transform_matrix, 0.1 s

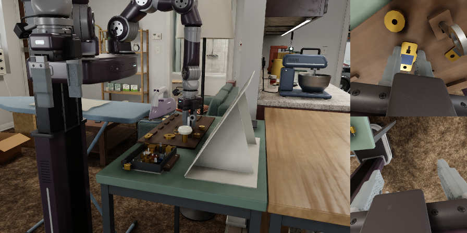R 190 -477 248, 1 1 -100, 0 -100 -1, 94. L 364 152 21, -1 0 -100, -72 -69 1, 27. Base. Camera 532 -983 352, -19 95 -25, 98 20 1
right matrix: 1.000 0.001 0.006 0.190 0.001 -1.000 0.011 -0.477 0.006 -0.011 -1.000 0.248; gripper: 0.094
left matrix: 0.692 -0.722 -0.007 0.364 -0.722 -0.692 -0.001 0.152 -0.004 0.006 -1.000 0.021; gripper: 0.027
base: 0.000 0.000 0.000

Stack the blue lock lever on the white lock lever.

right matrix: 1.000 0.001 0.007 0.190 0.001 -1.000 0.011 -0.477 0.007 -0.011 -1.000 0.248
left matrix: 0.692 -0.722 -0.007 0.363 -0.722 -0.692 -0.001 0.151 -0.004 0.005 -1.000 0.032; gripper: 0.000
